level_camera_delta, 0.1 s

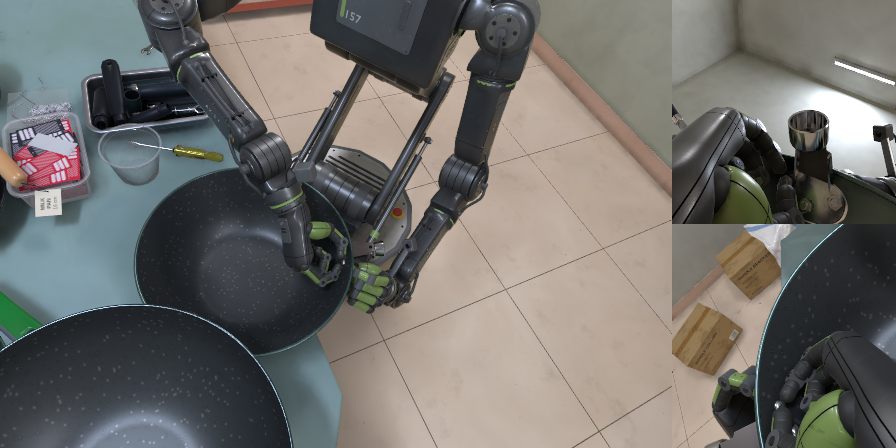R 120 668 348, 86 50 -6, -28 38 -88, 0, tips 17 35 106, 19 56 108, 7 43 68, -10 41 61, -21 40 55. L 117 665 345, -88 -47 10, -28 68 68, 4, tips 18 -33 105, 19 -60 108, 6 -44 75, -9 -40 67, -21 -39 60. Camera 750, 13 83 54, 99 -16 0

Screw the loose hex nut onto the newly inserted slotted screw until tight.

R500500500t500503499i500498499m500500500r500500500l501500501 L500500500500500500496t500496500i500506499m500500501r500500500l500500501
